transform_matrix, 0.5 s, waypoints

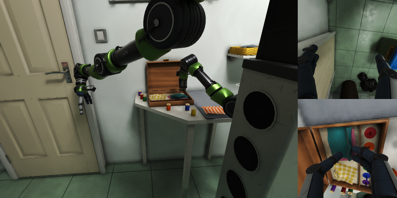R 622 33 877, 26 0 -97, -97 1 -26, 20, tips 0 -19 145, 12 18 147, -12 18 146. L 529 683 818, 0 0 -100, -100 0 0, 126, tips 0 75 145, 12 -74 147, -12 -74 147. Base. Camera -313 316 1200, 92 -5 -39, -7 -100 -4
right matrix: -0.012 -0.966 0.258 0.622 -1.000 0.011 -0.004 0.033 0.001 -0.258 -0.966 0.877; gripper: 0.020; thumb: 0.000 -0.019 0.145; index: 0.012 0.018 0.147; middle: -0.012 0.018 0.146
left matrix: 0.001 -1.000 -0.003 0.529 -1.000 -0.001 -0.003 0.683 0.003 0.003 -1.000 0.818; gripper: 0.126; thumb: 0.000 0.075 0.145; index: 0.012 -0.074 0.147; middle: -0.012 -0.074 0.147
base: 0.000 0.000 0.000

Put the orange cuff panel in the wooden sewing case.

right matrix: -0.012 -0.994 0.106 0.634 -1.000 0.011 -0.004 0.024 0.003 -0.106 -0.994 0.887; middle: -0.012 0.019 0.147
left matrix: 0.001 -1.000 -0.002 0.529 -1.000 -0.001 -0.001 0.683 0.001 0.002 -1.000 0.818
